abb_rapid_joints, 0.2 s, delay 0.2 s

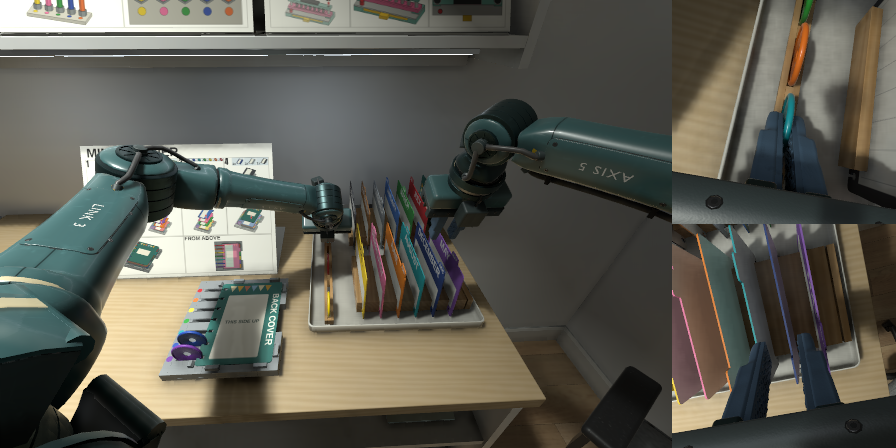R joints 102 5 -96 71 -89 73 38, 556 65 187, 30 16 -94, 50 -87 1, 23. L joints 91 44 -113 81 -125 58 85, 629 343 35, 52 29 -81, 50 -87 1, 5. Torso joints 344. Base. Head 28 35. Camera 107 41 489, 72 38 -57, 47 -88 0
T_ROB_R: MoveAbsJ [102.2,4.8,-96.2,71.4,-89.1,73.4,37.6], vmax, fine, tool0;
T_ROB_R: g_MoveTo 22.6;
T_ROB_L: MoveAbsJ [90.7,44.1,-112.8,81.3,-125.3,58.1,84.8], vmax, fine, tool0;
T_ROB_L: g_MoveTo 4.5;
Set_torso [344.0];
Set_base [0.0,0.0,0.0];
Set_head [28.0,35.1];

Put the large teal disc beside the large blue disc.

T_ROB_L: MoveAbsJ [91.3,44.4,-112.6,81.8,-124.9,58.8,84.3], vmax, fine, tool0;
T_ROB_L: g_MoveTo 0.0;
Set_head [27.8,35.1];
